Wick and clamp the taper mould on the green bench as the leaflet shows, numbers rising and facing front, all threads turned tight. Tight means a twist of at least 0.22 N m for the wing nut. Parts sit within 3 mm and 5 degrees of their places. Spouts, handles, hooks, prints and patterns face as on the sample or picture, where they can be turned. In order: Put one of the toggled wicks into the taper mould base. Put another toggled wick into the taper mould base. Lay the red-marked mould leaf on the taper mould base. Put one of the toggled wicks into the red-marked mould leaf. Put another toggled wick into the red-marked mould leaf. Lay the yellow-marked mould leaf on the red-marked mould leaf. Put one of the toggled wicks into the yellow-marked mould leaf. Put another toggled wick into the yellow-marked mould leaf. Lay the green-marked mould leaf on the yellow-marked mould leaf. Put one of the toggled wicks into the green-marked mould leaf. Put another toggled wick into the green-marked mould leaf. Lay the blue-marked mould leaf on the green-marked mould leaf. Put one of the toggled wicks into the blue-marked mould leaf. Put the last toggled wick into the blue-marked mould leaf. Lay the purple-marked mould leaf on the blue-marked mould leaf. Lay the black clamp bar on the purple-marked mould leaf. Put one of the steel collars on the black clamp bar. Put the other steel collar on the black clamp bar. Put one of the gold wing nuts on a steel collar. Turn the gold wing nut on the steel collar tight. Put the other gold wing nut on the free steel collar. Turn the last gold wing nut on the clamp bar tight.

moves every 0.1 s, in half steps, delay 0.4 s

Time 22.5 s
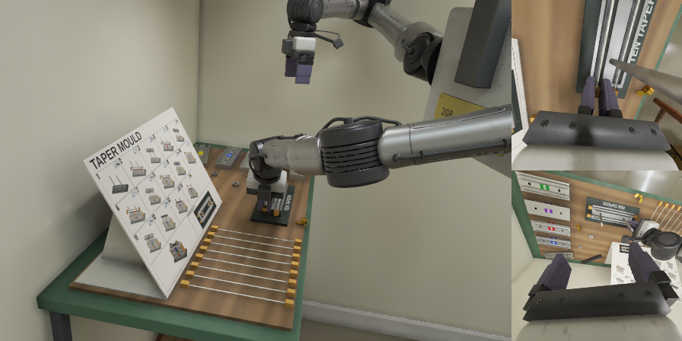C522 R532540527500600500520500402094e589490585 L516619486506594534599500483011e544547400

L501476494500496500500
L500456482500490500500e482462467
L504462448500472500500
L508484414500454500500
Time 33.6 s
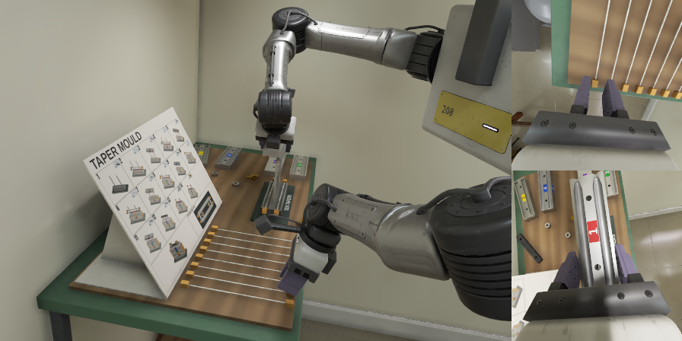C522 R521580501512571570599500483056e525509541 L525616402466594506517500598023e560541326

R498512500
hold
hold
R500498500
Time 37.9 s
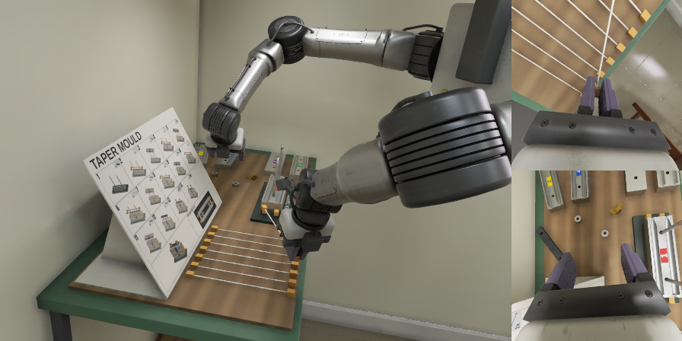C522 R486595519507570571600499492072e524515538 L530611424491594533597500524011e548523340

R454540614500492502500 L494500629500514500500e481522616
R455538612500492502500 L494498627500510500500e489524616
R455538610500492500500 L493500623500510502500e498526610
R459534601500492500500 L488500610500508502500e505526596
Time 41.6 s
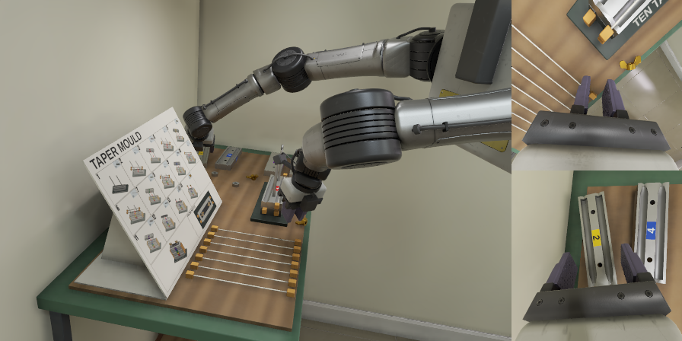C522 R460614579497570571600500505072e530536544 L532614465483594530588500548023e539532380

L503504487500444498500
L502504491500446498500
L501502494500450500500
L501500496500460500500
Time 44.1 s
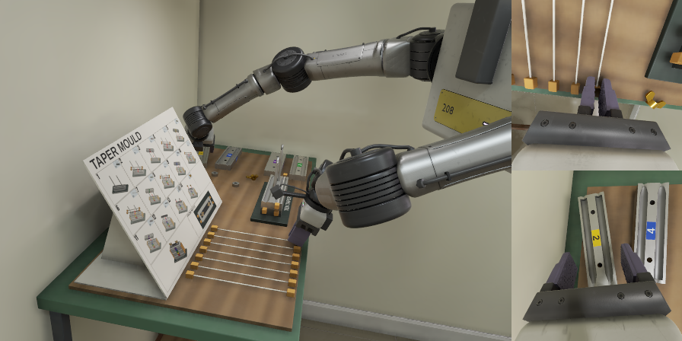C522 R460614579497570571600500505072e530536544 L535625457466594506518500598011e545552379

L471476542500556500500e488460517
L473480540500556500500e490464519
L473480540500556500500e493468520
L473482542500558500500e494470524
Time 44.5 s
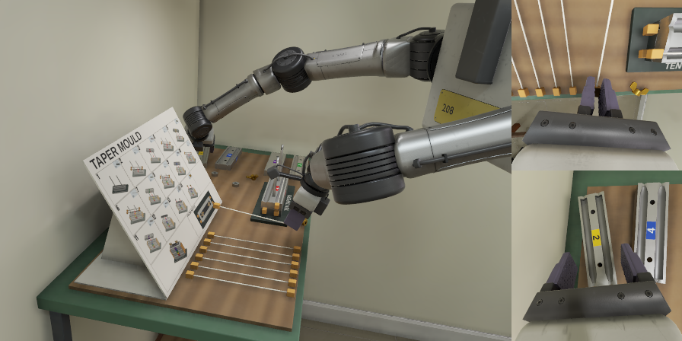C522 R460614579497570571600500505072e530536544 L531616462469594514540500592011e542544380

L471484542500556500500e496476526
L469486542500556500500e499486531
L470490544500556500500e503498536
L470496544500558502500e506510540
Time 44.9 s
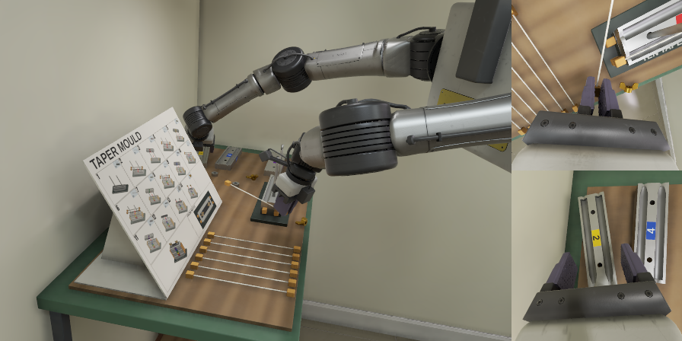C522 R460614579497570571600500505072e530536544 L525611471477594525574500567011e540536384

L471500540502556501500e509520537
L480500529500556500500e511522530
L490500519500552500500e509518527
L500500508500542502500
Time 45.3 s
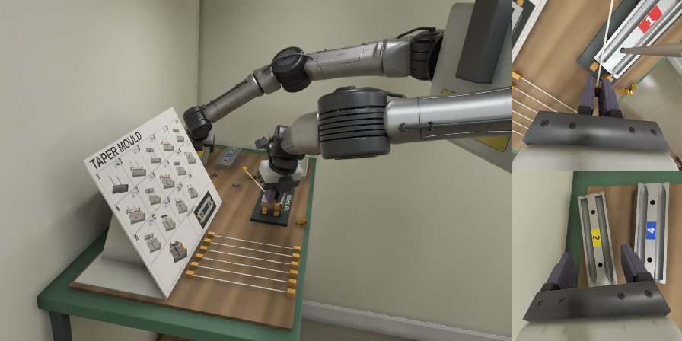C522 R460614579497570571600500505072e530536544 L519609480489594532595500532011e540533391

L505500503500530502500
hold
L502500500500504500500
hold
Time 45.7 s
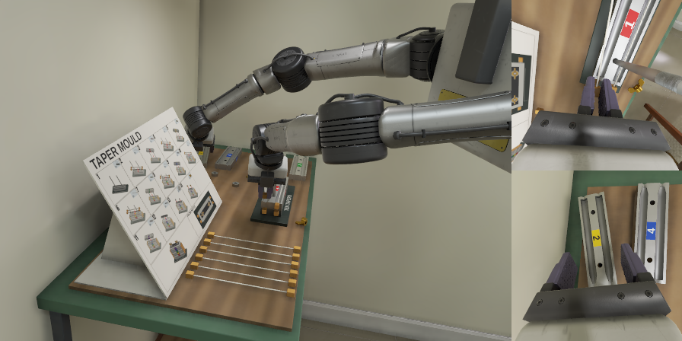C522 R460614579497570571600500505072e530536544 L515609486502594534600500494011e542537398

hold
hold
R500524500498500500500 L502514500498502499500
R500546502 L504528499
R502550501 L504532499500502500500
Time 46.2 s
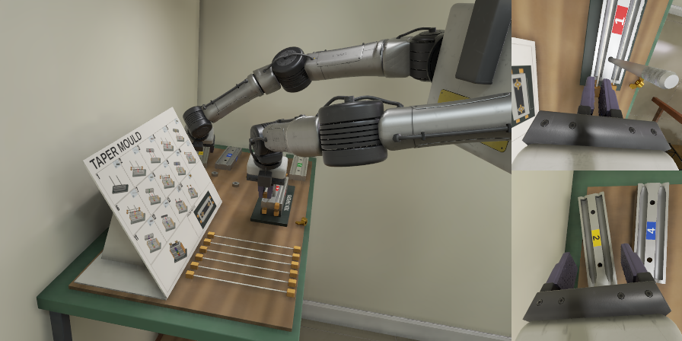C522 R460614579497570571600500505072e530536544 L516609486505594534599500484011e542538399

R500540500500500500474 L501526498500502500512
R498522500 L500516500500500500500
R498508500
R500500502
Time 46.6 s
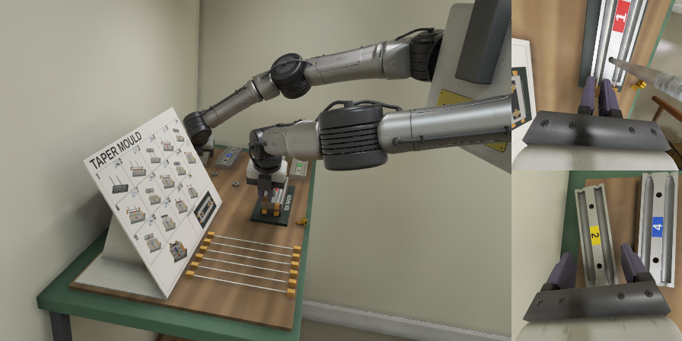C522 R460620579497571570600500505072e530540542 L516613486506594533599500483011e543540400

hold
hold
hold
hold
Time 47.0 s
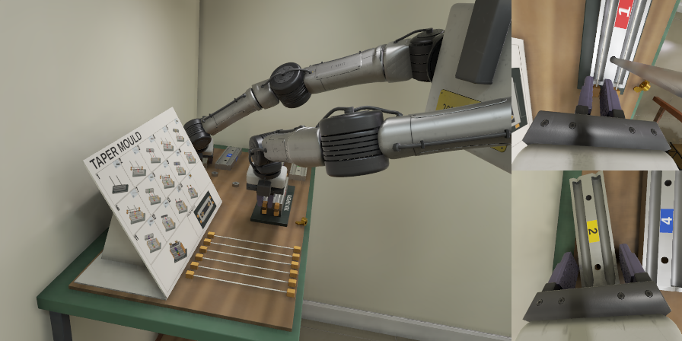C522 R460624579497571570600500505063e529546537 L516615486506594533598500483020e544543400

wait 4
L500496498
L500474492500498500500
R500494500 L501456479500492500500
R501472498502496501500 L506468439500474500500e478456427
R506446492504490501500 L513492402500460500500
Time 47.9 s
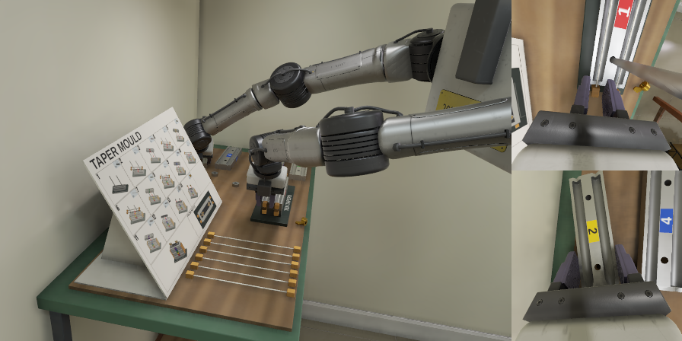C522 R460624579497571570600500505056e529546537 L517615486506594533598500483023e544543400

R516442482511478502500 L514506390500456500500
R526450471515466503500e535438576 L514510396500458500500
R534458463517456504500e545458576 L514512398500458500500
R537458458520450505500e555470573 L516514389500452500500
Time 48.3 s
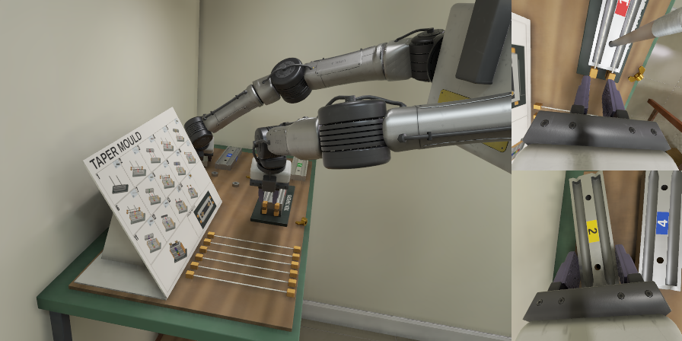C522 R461620579495570571600500507056e530543540 L518609477501594533600500496023e541537392

R540456451518446508500 L516514387500446498500
R541456447517444510500e563480563 L513512394500442498500
R541456447517442512500e563486557 L512510405500440500500
R541456449515442513500 L510510415500440500500
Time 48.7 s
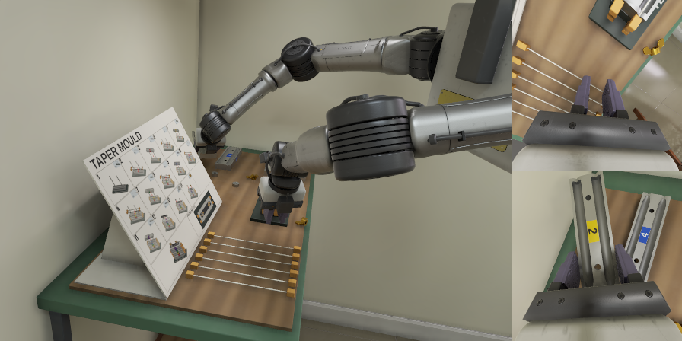C522 R467610572474562574594500534056e537530556 L521611454490594533596501527023e540532370

R541456447512442514500 L508510422500440500500
R539460447509442512500e571492547 L507508428500440500500
R535462450507442511500e574498542 L507508435500442500500
R534464453504440509500e575490539 L506506441500442500500
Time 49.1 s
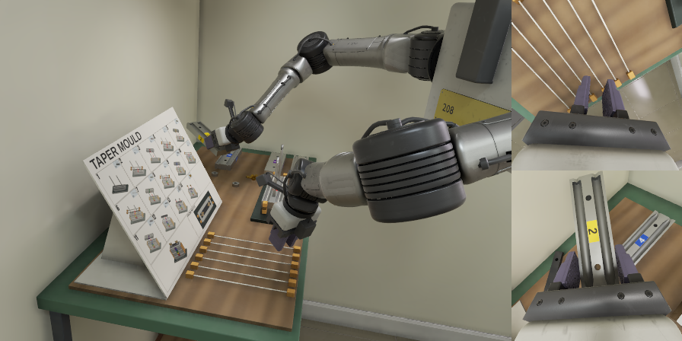C522 R476601561440550562572500569056e550525570 L524613432478594526576500565023e545533350

R532466455504440507500 L505506452500448500500
R531470458501440506500 L504504464500460500500
R531472458500440502500 L503502477500474500500
R529474460501440498500
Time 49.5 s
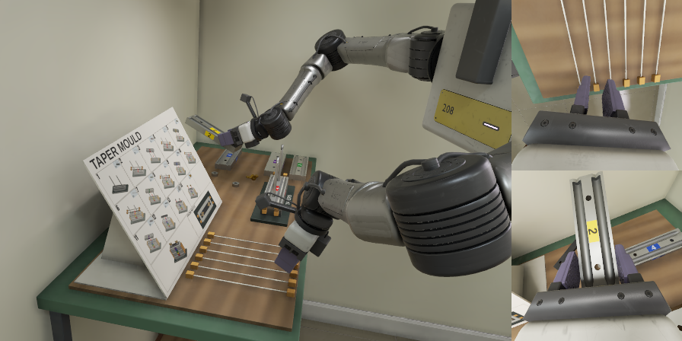C522 R484593549415542533536501593056e565523580 L525615417469594514542500591023e553539337

R528476464501440498500
R529478466503440495500
R529480468504440491500
R528480471506440490500
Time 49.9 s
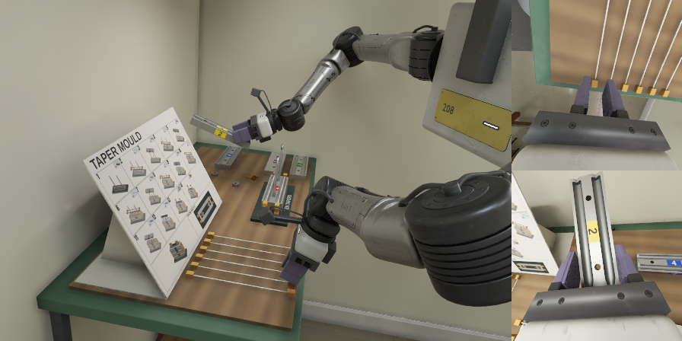C522 R491587540409541493492501600056e580520587 L526616410466594506517500599023e557543332

R526484473510442489500
R527484475512444489500
R527482475512444489500
R525482477514442488500
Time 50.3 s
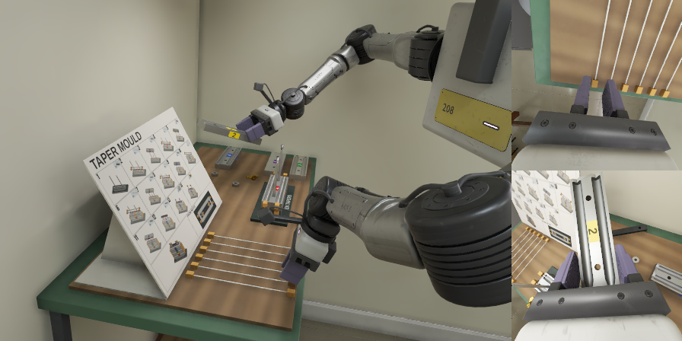C522 R498583532424546455450501586056e591517589 L526616410466594506517500599023e557543332

R524484482516444490500
R523486484518446491500
R519488487517454494500
R512490491512466497500
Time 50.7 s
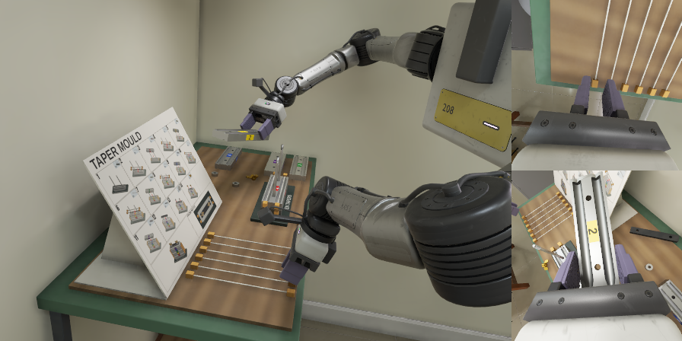C522 R504580526453558433419500558056e593519590 L526616410466594506517500599023e557543332

R507494494506478499500
R503496497504488499500
R502496500502494500500
R500496500498498500500
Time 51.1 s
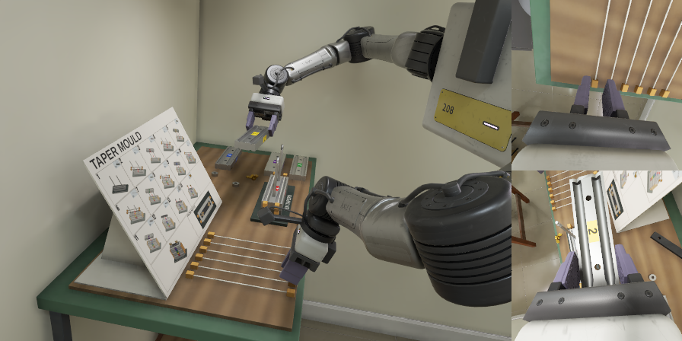C522 R509578523482569430403500525056e587518589 L526616410466594506517500599023e557543332

hold
R500498500
hold
hold
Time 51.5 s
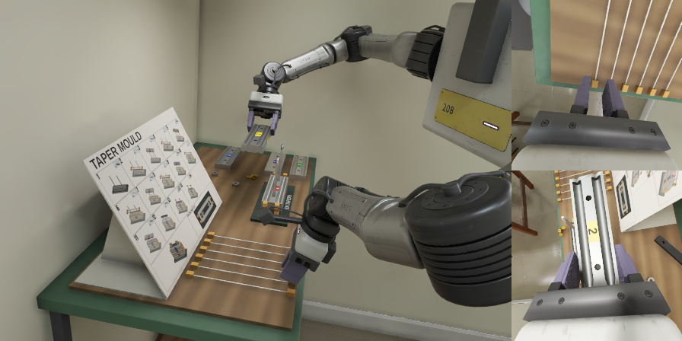C522 R510578523488571431401500517056e585517588 L526616410466594506517500599023e557543332

R520500497
R539504493
R555508489
R557508488
R548506493
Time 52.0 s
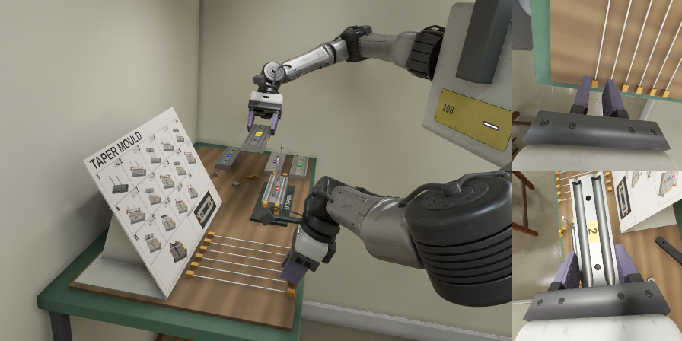C522 R510578522488571431401500517056e585517588 L526616410466594506517500599023e557543332

R534504494
R521502495
R514502499
R508506500
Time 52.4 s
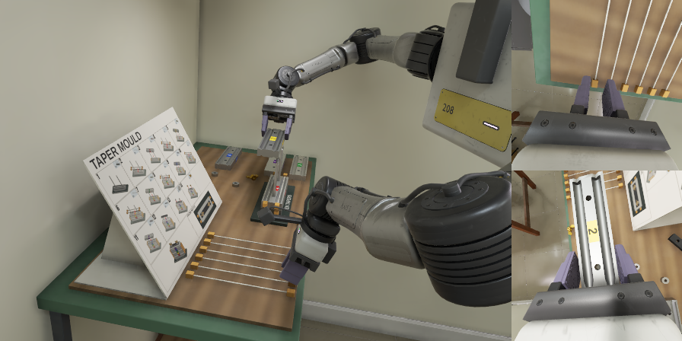C522 R522580520488571431401500517056e593518590 L526616410466594506517500599023e557543332

R504510499
R500512500
R498510500
R498506500498500500500
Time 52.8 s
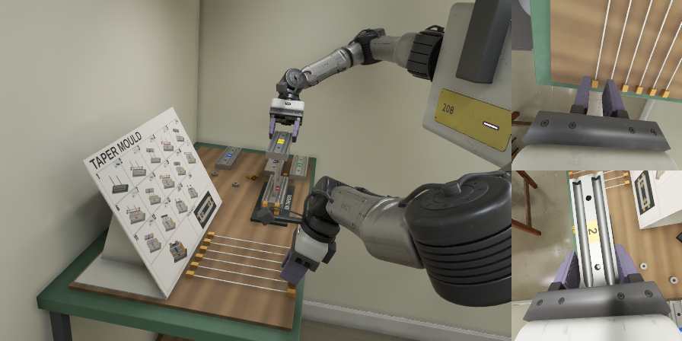C522 R526581519488571431401500517056e597519590 L526616410466594506517500599023e557543332

R500502500
hold
hold
R500524500
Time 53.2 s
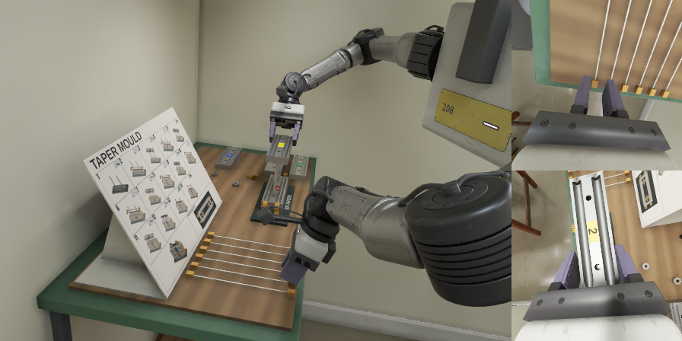C522 R526584519488571430401500517056e596519590 L526616410466594506517500599023e557543332

R500554500
R500580500
R500588500
R500584500
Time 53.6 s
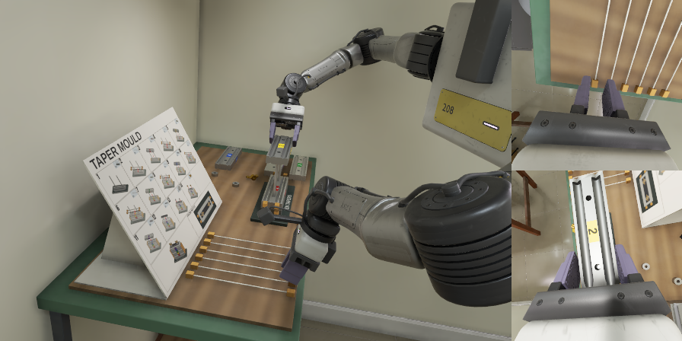C522 R526584519488571430401500517056e596519590 L526616410466594506517500599023e557543332

R500568500
R500548500
R500532500500500500516
R500516500e493508496
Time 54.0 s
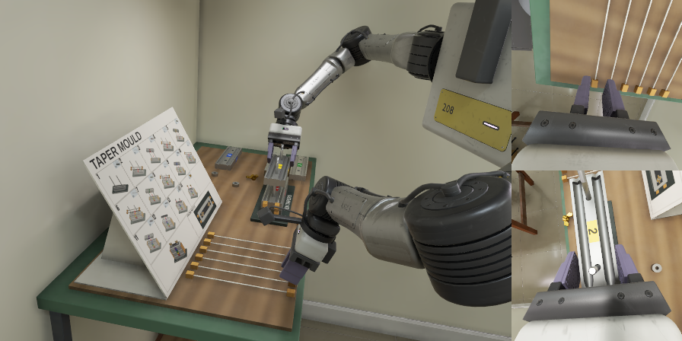C522 R526602519488570430401500517056e587519588 L526616410466594506517500599023e557543332

Re502506500
hold
hold
hold
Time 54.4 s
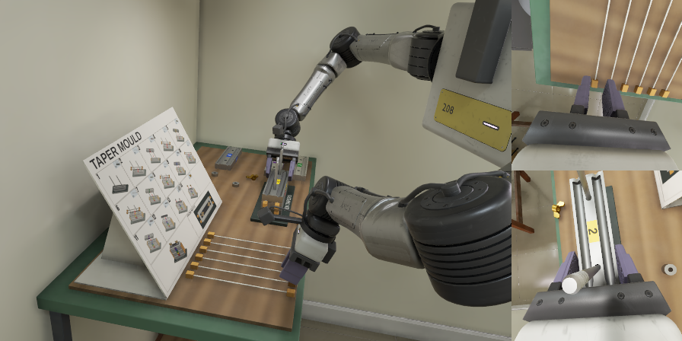C522 R526612519488571430401500517056e578520586 L526616410466594506517500599023e557543332

L500504500
L502524500
L502544500e502520510
L502548500
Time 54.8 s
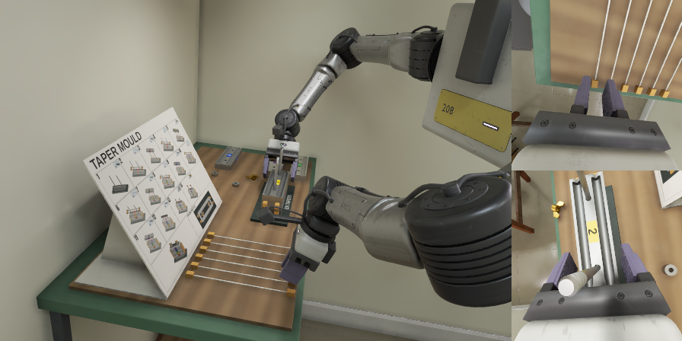C522 R526612519488570430401500517072e578521586 L526616410466594506517500599023e557543332

R501496504 L500540500498500500484
R502478518 L500524500
R506458534500506498500
R509456547494522493500
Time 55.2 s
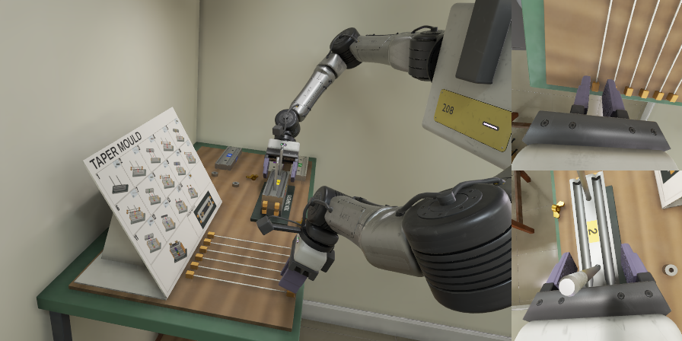C522 R526612519488570430401500517072e578521586 L526622410466594506517500599023e558546333

R510464551488538486500 L502500501
R511484547486548483500
R509500537486554483500
R508508533486556485500
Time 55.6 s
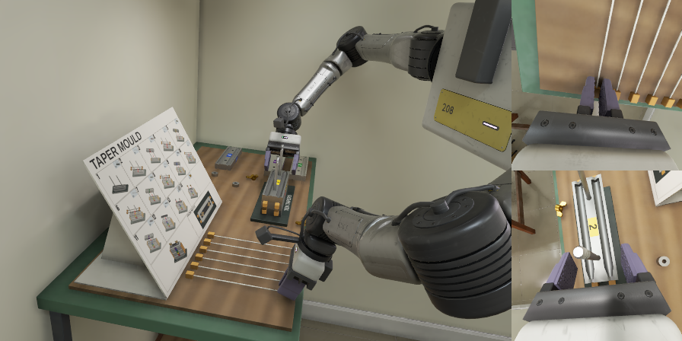C522 R527606524486570430402501521072e584520588 L526626410466594505517501599012e558549335

R508508533488556484500 L500496498
R508508535490556484500 L500474502500504500500
R509510537490556484500 L499452504500510500500
R509510537492556485500 L500448510500530500500e487454489
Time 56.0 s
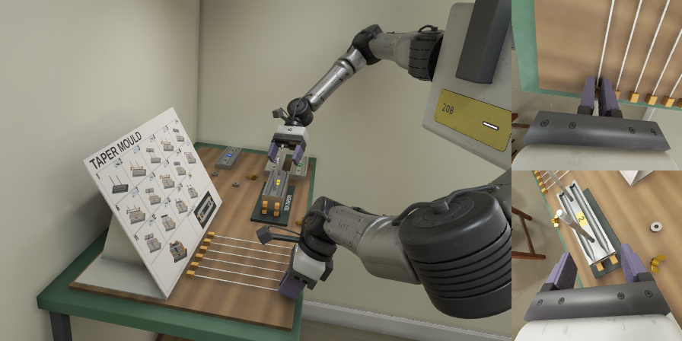C522 R529603533469566431417516553072e597517590 L527626410466594505517501599011e558549335

R509510537494556485500 L504460516500548500500e486452493
R511512538494556483500 L505470519500556500500e485452497
R512512540495558481500 L503474522500558500500e486456501
R514510540495556481500 L503476522502558500500e484452504
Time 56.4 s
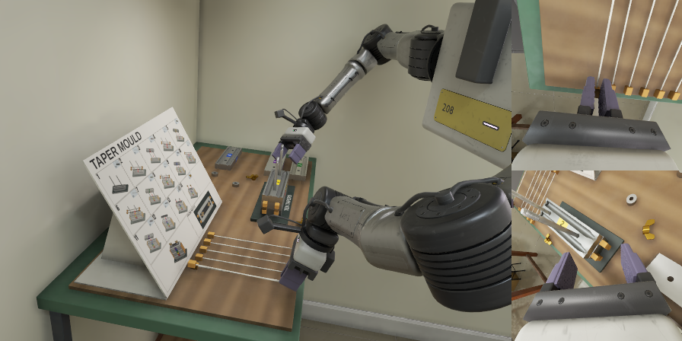C522 R531605541450566444448529580072e605516591 L527619411467594507523501597011e557546334

R514510540497556480500 L505476519500558500500
R513512538497556480500 L507476519500558500500
R513512538497554478500 L507476521500558498500
R515512537496554476500 L504478526500558498500
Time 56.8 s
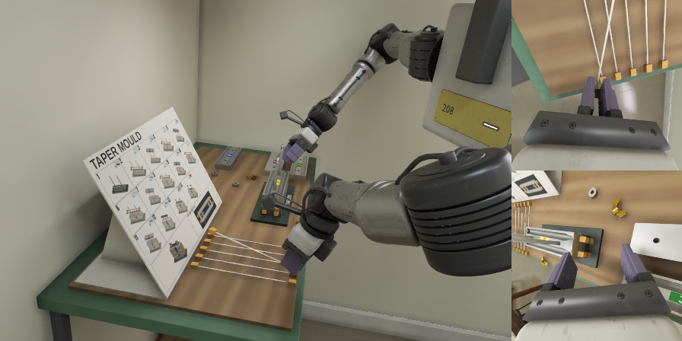C522 R534607549439571465490537592072e611515591 L528613415472594520560501580011e554536333

R517512537496554474500 L503478536500558500500
R517512535493552473500 L504480559500556500500
R517512535491552473500 L504484583500550500500e463474577
R517510535491552473500 L499490607500538500500e460490600
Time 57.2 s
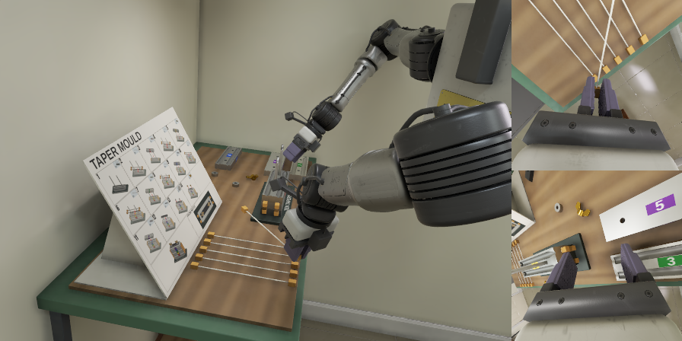C522 R537610558441580487533538587072e611512591 L529608419484594530588500548011e551525335

R519510535491552473500 L496496620500528500500e466510607
R521510534490552474500 L497500624500522500500e473520609
R520510532488552474500 L497500624500520500500e481524609
R520510532488552474500 L497500624500520500500e489522608
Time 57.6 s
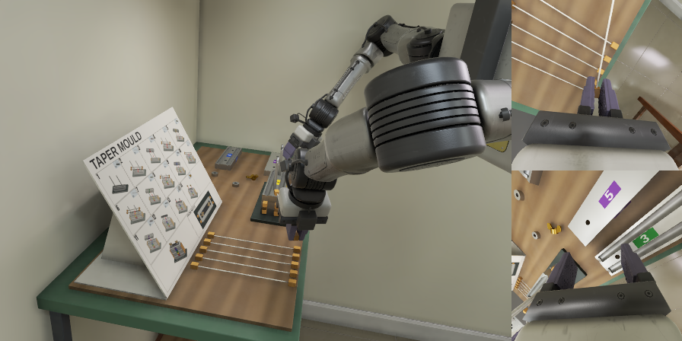C522 R540613565457590503570531564072e607509591 L529604433496594534599500511011e544518347

R518510531486550475500 L494498621502518501500e496524610
R517510529486550477500 L489500608502514501500
R517510529487548479500 L482500589500510500500
R513508521488540482500 L478500563500506500500
